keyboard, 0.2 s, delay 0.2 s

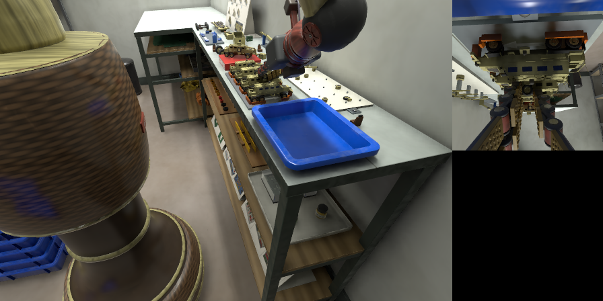R 100 206 588, -18 54 82, -98 1 -22, 15. Base. Camera 1052, -2 62 78, 100 4 0

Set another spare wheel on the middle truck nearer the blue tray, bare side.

> f2 x7
